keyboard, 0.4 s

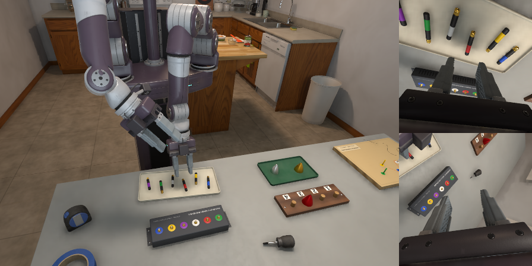R -72 372 494, 69 72 -7, 71 -70 -11, 52. L -39 590 605, 10 94 -32, 95 1 31, 40. Camera 672, 2 57 82, 100 -3 0

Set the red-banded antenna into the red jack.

R> w1 L> f5 w3 x8
